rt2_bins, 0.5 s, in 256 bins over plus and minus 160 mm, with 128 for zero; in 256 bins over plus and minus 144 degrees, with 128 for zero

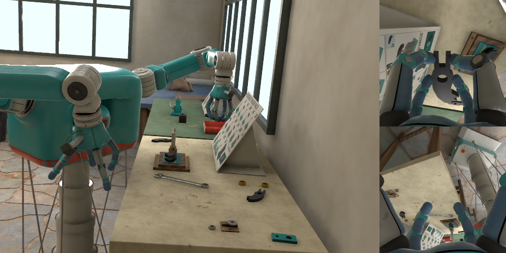R 476 -313 206, -8 27 -96, -89 41 20, 118, tips 0 -98 106, 99 0 106, 0 33 123, -33 0 124. L 346 386 216, -1 1 -100, 20 -98 -1, 35, tips 0 20 122, 22 0 122, 0 -29 123, -28 0 122. Base. Camera 1200 -933 549, -58 78 -23, 79 61 8

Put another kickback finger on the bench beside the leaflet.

0 129 128 128 128 128 128 17 128 128 128 128 128 128 128 128 128 128 128 128 128 128 128 128 128 128 213 128 128 128 128 128 128 128 128 128 128 128 128 136 118 145
